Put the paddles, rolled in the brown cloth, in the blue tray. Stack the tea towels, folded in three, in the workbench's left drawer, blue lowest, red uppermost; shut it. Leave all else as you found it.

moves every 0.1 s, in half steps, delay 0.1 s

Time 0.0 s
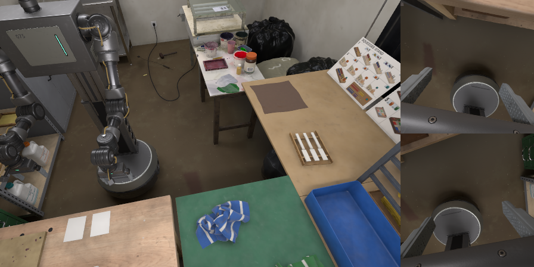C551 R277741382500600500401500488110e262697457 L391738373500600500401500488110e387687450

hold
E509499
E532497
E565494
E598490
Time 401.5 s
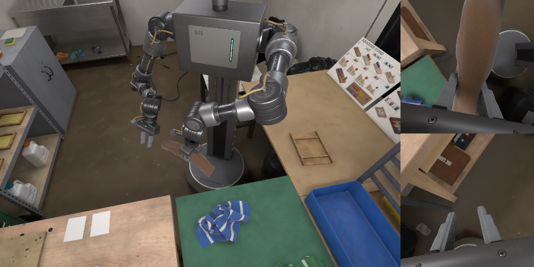C551 R422719413474588459416500554034e407689503 L481703384483598512557500582031e546608367

B503500506
hold
hold
B502500502
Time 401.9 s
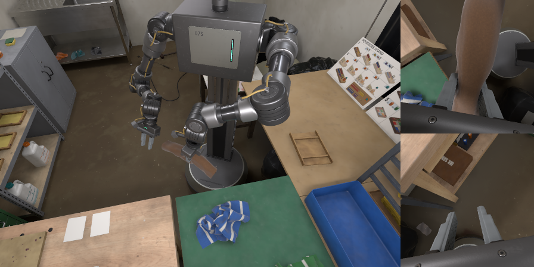C551 R423719410475588459415500553034e406689500 L482703382483598511556500583031e548608366

B503500505
B504500507
B505500510
B506500512
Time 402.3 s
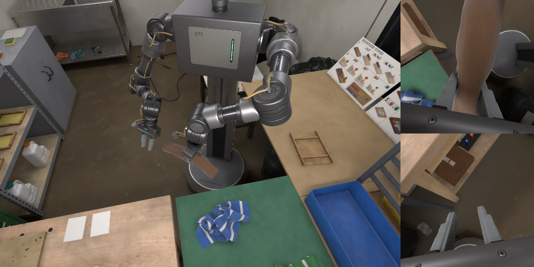C551 R424719408475588458414500551034e406689498 L483703381483598511554500584031e549608365

B507500514
B508500515
B508500516
B508500517
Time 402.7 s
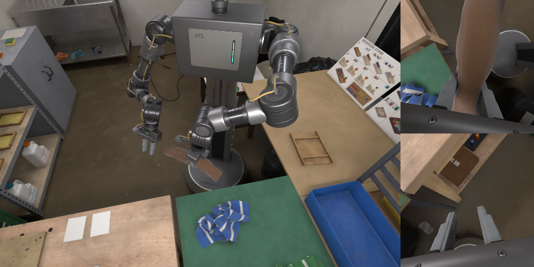C551 R427719400477588457412500548034e405689490 L487703376483598510551500586031e553608364

B509500517
B509500516
B508500516
B508500515
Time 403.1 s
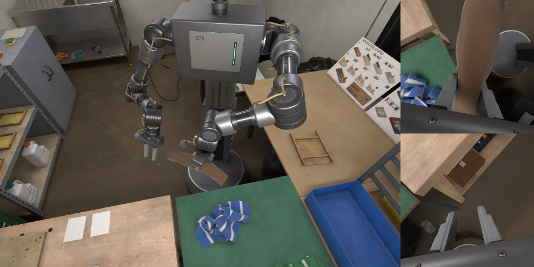C551 R430719392479588456410500543034e404689481 L492703371482598510546500589031e559608362

B507500514
B506500512
B505500510
B505500508
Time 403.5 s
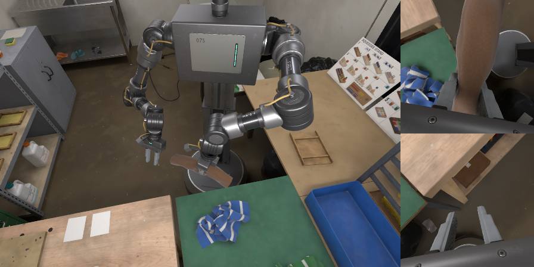C551 R434719386481588456408500540034e404689473 L496703367482598509543500590031e563608361

B503500506
hold
hold
B502500502
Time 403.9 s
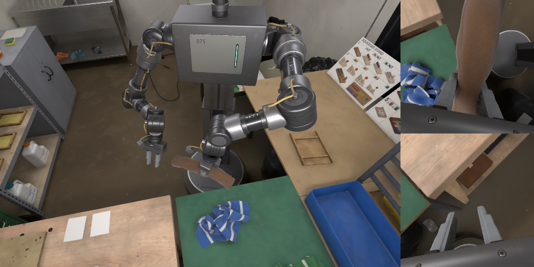C551 R435719383482588455408500538034e404689469 L498703366482598509541500591031e565608360

B503500505
B504500507
B505500510
B506500512
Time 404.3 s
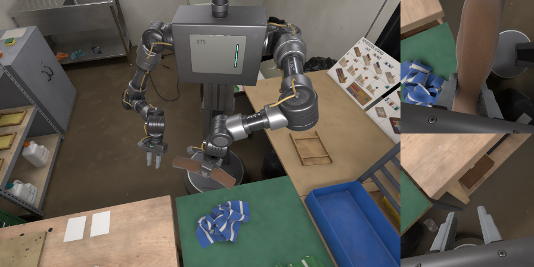C551 R437719380483588455407500536034e404689465 L500703364482598508539500592031e568608359

B507500514
B508500515
B508500516
B509500517
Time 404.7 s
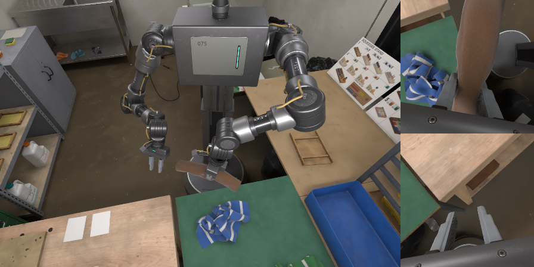C551 R441719374485588454405500532034e404689457 L504703360481598507535500594031e573608358

B509500517
B509500517
B508500516
B508500515
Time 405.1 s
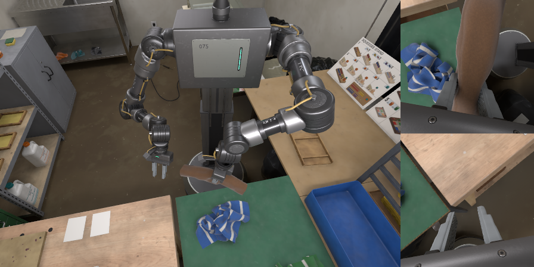C551 R446719366487588454404500527034e405689447 L510703355481598506531500595031e578608358

B507500514
B506500512
B505500510
B504500507
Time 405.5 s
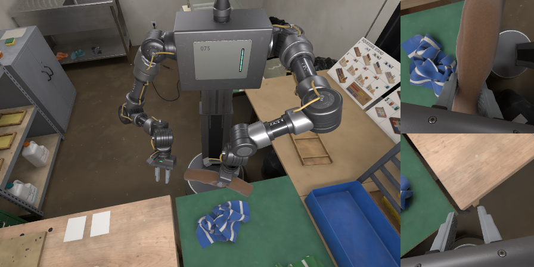C551 R450719360489588453403500524034e406689441 L514703352481598506527500596031e582608357

B503500505
hold
B500500501
B501500502
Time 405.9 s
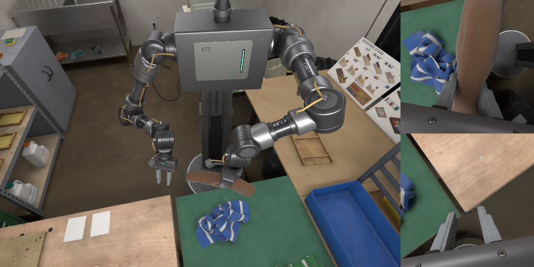C551 R451719359489588453403500523034e406689439 L516703352480598505526500597031e584608357

B503500505
B504500508
B505500510
B506500512
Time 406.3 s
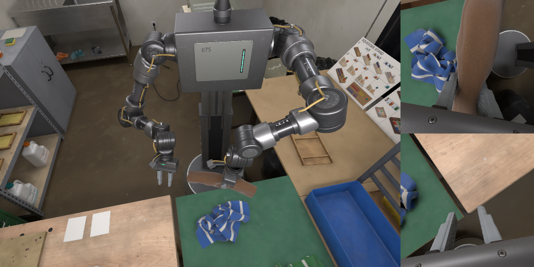C551 R453719357490588453402500521034e407689436 L517703351480598505524500597031e585608357

B507500514
B508500516
B509500516
B509500517
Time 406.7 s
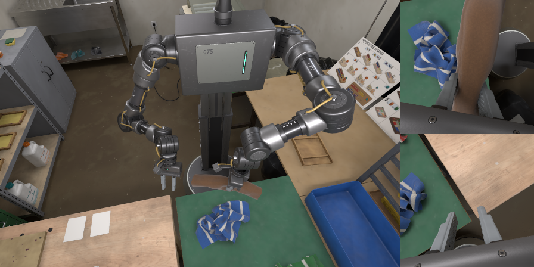C551 R458719350492588452401500516034e409689426 L523703347480598504519500598031e591608357

B509500517
B509500517
B508500516
B507500515
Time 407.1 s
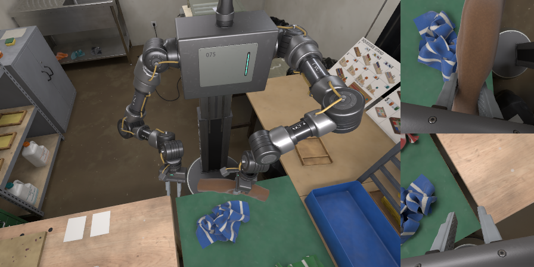C551 R465719343495588452401500511034e411689417 L530703343480598503514500599031e597608357

B507500513
B507500512
B505500510
B504500507
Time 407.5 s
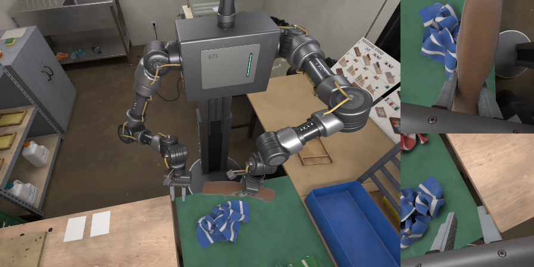C551 R470719339497588452400500508034e413689410 L535703341480598502511500599031e601608357

B503500505
hold
B500500501
B501500503
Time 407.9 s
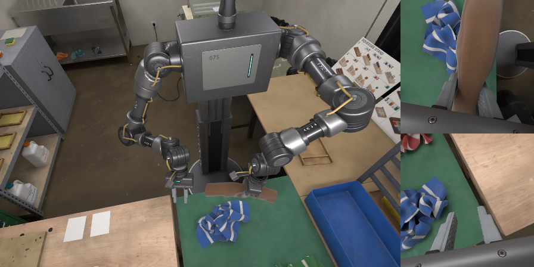C551 R471719337497588452400500507034e414689409 L536703341480598502510500600031e602608357

B503500506
B505500509
B507500512
B508500515
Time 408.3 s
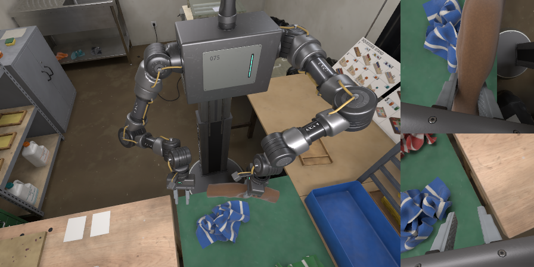C551 R474719335498588452400500504034e415689404 L539703339480598502507500600031e605608357

B508500516
B508500516
B508500516
B508500516
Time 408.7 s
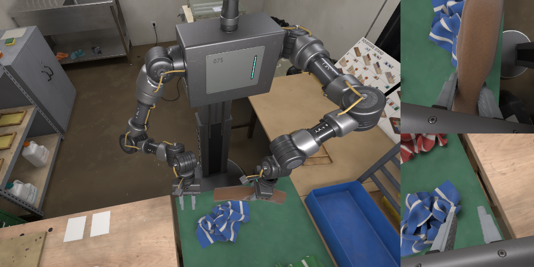C551 R480719330500588452400500500034e418689398 L545703337480598501503500600031e609608358

B507500514
B506500512
B505500508
B503500506
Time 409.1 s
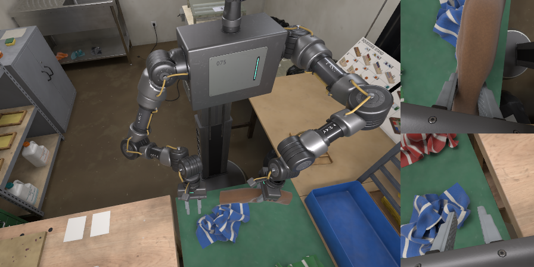C551 R486719325502588452400500496034e421689391 L550703335480598500499500600031e614608359

hold
hold
hold
hold
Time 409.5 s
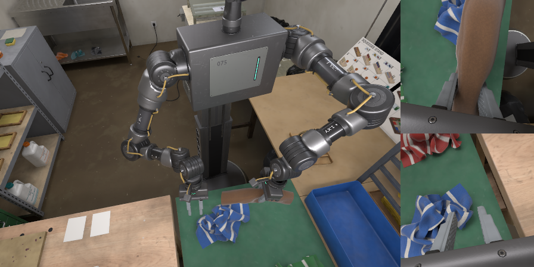C551 R487719325503588452400500495034e422689389 L551703335480598500498500600031e615608359

hold
L526498497500486500500
L552498495500470500500
L562498494500464500500
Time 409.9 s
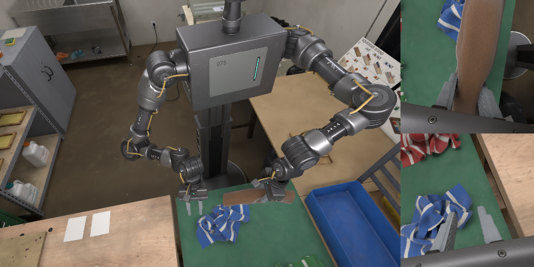C551 R486719324503588452400500495034e422689389 L554703335480598498491500600031e617608360

L562498494500466500500
L561498493500466500500
L561498493500466500500
L561498493500466500500
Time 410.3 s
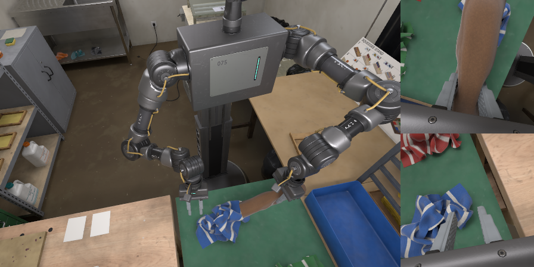C551 R487719325503588452400500495034e422689389 L568703333481598493465500594031e628609364

L561498493500464500500e543496523
L560498495500466500500e536494519
L562496494500466500500
L562496494500464500500
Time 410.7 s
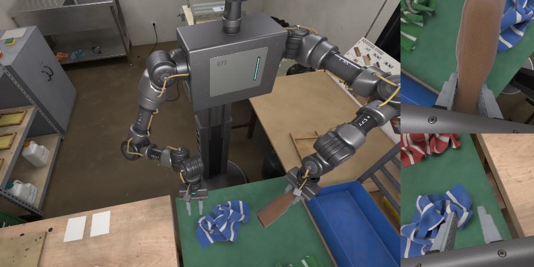C551 R487719325503588452400500495034e422689389 L583702332484598488439500580031e640609371

L562498494500464500500
L561498493500466500500
L563498492501466498500
L573500487501466498500
